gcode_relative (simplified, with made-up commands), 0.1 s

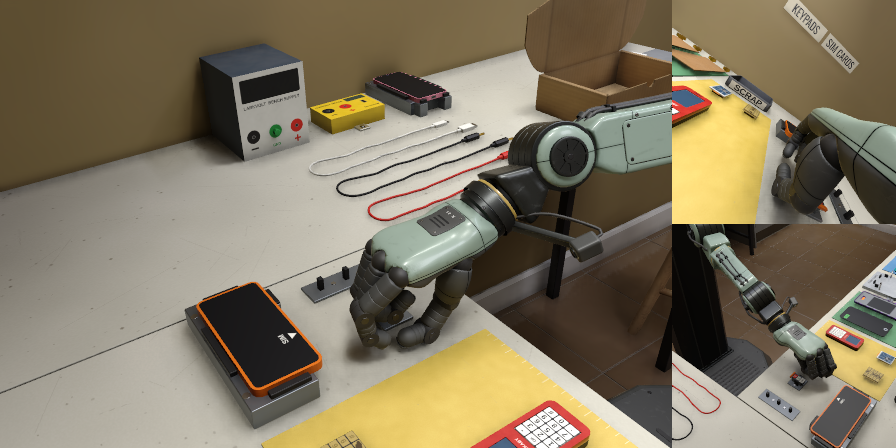R 644 -86 10, 41 -2 -91, 91 -4 41, 2, tips 22 41 128, 24 73 131, 8 52 89, -13 48 80. Camera 893 336 461, -36 -77 -52, -89 46 -6

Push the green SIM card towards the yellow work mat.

G91 G1 X-2.9 Y-0.9 Z0.4 A0.0 B0.0 C0.0 S3.2
